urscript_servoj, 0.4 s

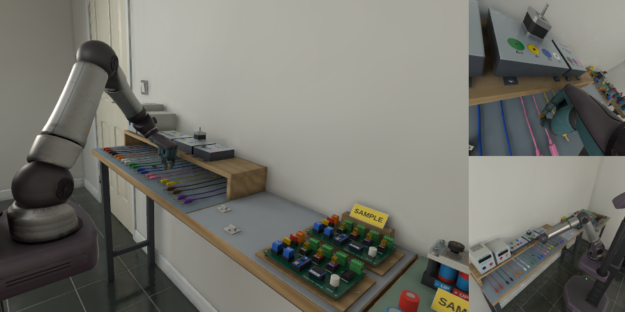R joints -37 36 11 85 -50 73 115, 515 271 43, 4 -5 -100, 67 -74 6, 0, tips 13 37 125, 16 55 126, 7 44 63, -10 42 56, -22 41 51. Torso joints 536. Base. Camera -24 -720 375, 65 72 -24, 75 -66 6
servoj([-0.6401, 0.6199, 0.2004, 1.4795, -0.8733, 1.2713, 2.0084])
rq_move(255)
set_thumb([0.013, 0.037, 0.125])
set_index([0.016, 0.055, 0.126])
set_middle([0.007, 0.044, 0.063])
set_ring([-0.010, 0.042, 0.056])
set_little([-0.022, 0.041, 0.051])
set_torso([0.536])
set_base([0.000, 0.000, 0.0000])

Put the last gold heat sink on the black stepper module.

servoj([-0.7765, 0.8034, 0.2404, 1.1672, -0.8807, 1.4253, 1.9717])
set_thumb([0.017, 0.051, 0.120])
set_index([0.019, 0.040, 0.120])
set_middle([0.007, 0.045, 0.062])
set_little([-0.021, 0.041, 0.051])
set_base([0.000, 0.000, 0.0001])
